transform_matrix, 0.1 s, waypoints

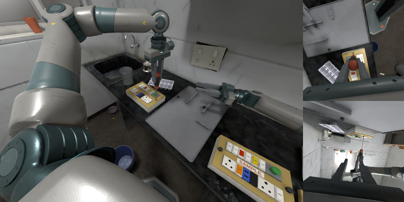R 656 77 1036, -17 98 0, -98 -17 0, 46. L 555 292 1068, 0 0 -100, -95 31 0, 29. Base. Camera 124 45 1387, 59 39 -71, 55 -84 0
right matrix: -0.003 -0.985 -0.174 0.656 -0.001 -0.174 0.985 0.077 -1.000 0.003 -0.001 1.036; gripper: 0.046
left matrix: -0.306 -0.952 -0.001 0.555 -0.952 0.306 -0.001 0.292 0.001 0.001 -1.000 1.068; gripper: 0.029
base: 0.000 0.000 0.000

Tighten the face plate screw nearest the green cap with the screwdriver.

right matrix: 0.001 -0.985 -0.171 0.656 -0.006 -0.171 0.985 0.077 -1.000 0.000 -0.006 1.036
left matrix: -0.698 -0.716 -0.002 0.555 -0.716 0.698 -0.001 0.292 0.002 0.001 -1.000 1.065; gripper: 0.019
